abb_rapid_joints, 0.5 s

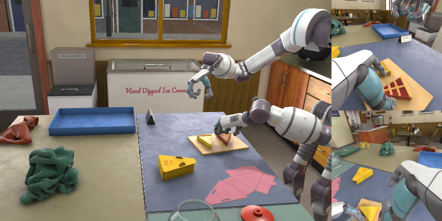R joints 29 48 -11 113 53 -62 50, 682 -289 220, 13 55 -82, 98 -21 1, 25, tips 24 27 133, 25 90 135, 9 54 93. L joints 41 16 -42 97 50 -62 22, 617 -148 72, -28 -46 -85, -85 53 -1, 47, tips 22 -12 153, 22 -104 154, 9 -55 93. Torso joints 540. Base. Camera 1599 901 722, -48 -80 -36, -86 50 3
T_ROB_R: MoveAbsJ [28.6,47.9,-11.0,113.0,52.9,-61.9,49.8], vmax, fine, tool0;
T_ROB_R: g_MoveTo 24.9;
T_ROB_R: Set_thumb [24.0,26.7,133.1];
T_ROB_R: Set_index [24.9,89.7,134.7];
T_ROB_R: Set_middle [8.6,54.3,93.0];
T_ROB_L: MoveAbsJ [41.3,16.2,-42.5,96.9,49.7,-62.0,21.9], vmax, fine, tool0;
T_ROB_L: g_MoveTo 47.2;
T_ROB_L: Set_thumb [21.5,-11.6,152.8];
T_ROB_L: Set_index [21.5,-103.6,154.4];
T_ROB_L: Set_middle [8.5,-54.7,93.1];
Set_torso [539.7];
Set_base [0.0,0.0,0.0];

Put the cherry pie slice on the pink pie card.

T_ROB_R: g_MoveTo 25.3;
T_ROB_R: Set_thumb [24.0,26.6,133.0];
T_ROB_R: Set_index [24.9,89.9,134.8];
T_ROB_R: Set_middle [8.6,54.4,93.3];
T_ROB_L: MoveAbsJ [40.4,15.0,-43.8,97.7,47.2,-61.6,23.0], vmax, fine, tool0;
T_ROB_L: g_MoveTo 44.1;
T_ROB_L: Set_thumb [21.5,-13.6,152.9];
T_ROB_L: Set_index [21.5,-102.6,154.4];
T_ROB_L: Set_middle [8.5,-53.7,93.1];
Set_base [-0.1,0.0,0.0];
